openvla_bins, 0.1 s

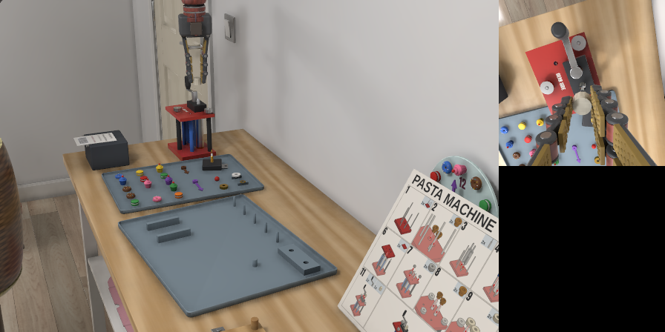R -155 -267 2030, 1 93 36, 99 -6 14, 22. Base. Camera 745, -1 -93 -37

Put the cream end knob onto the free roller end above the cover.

128 135 132 128 128 128 36 128 128 128
